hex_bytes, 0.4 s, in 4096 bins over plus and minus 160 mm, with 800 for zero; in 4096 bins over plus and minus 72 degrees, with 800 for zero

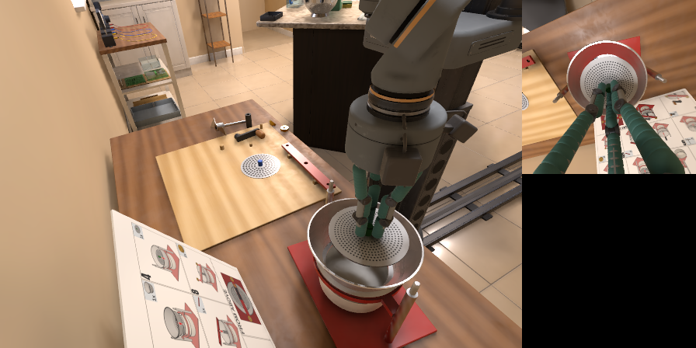R 142 352 289, 1 100 -1, 76 -1 -65, 13. Camera 533, -5 63 77, 100 7 0

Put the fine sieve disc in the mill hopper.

8007DE928800800800FF2
